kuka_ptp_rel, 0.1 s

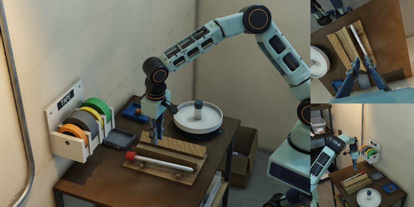R joints -9 38 45 89 -33 67 -125, 452 324 148, 5 -7 -100, -13 99 -7, 20. Torso joints 303. Base. Camera -394 1351 1176, 53 -64 -56, -77 -63 -1

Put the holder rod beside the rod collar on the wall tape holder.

PTP_REL {A1 -1.14, A2 0.93, A3 -0.20, A4 -0.07, A5 -1.33, A6 0.21, A7 -1.05}
GRIP(25.9)
